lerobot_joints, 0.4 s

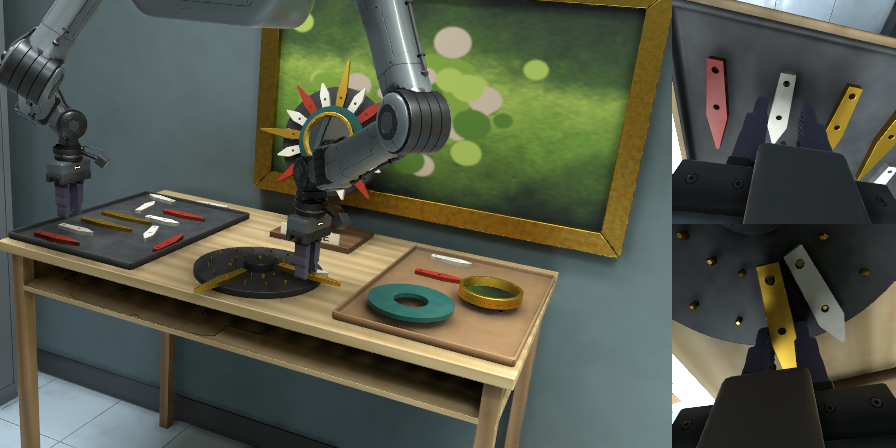R joints -29 32 -43 111 -3 -69 -28, 117 -151 841, 0 0 -100, 99 -13 0, 23. L joints -39 7 43 100 -63 -56 118, 96 470 856, 0 0 -100, 100 3 0, 31. Torso joints 638. Base. Camera -1137 -743 1358, 88 38 -28, 41 -91 9
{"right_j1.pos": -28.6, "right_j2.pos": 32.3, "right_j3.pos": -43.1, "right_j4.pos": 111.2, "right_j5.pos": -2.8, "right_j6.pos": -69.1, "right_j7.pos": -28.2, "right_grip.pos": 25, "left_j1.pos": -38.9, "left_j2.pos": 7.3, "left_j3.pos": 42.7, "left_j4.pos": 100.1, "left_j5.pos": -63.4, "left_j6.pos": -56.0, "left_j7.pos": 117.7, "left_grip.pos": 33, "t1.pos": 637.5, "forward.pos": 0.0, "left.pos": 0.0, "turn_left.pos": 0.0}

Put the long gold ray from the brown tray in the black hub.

{"right_j1.pos": -27.9, "right_j2.pos": 31.7, "right_j3.pos": -43.5, "right_j4.pos": 109.0, "right_j5.pos": -2.4, "right_j6.pos": -67.7, "right_j7.pos": -28.1, "right_grip.pos": 41, "left_j1.pos": -38.9, "left_j2.pos": 7.3, "left_j3.pos": 42.7, "left_j4.pos": 100.1, "left_j5.pos": -63.4, "left_j6.pos": -56.0, "left_j7.pos": 117.7, "left_grip.pos": 33, "t1.pos": 637.5, "forward.pos": -0.1, "left.pos": 0.0, "turn_left.pos": 0.0}
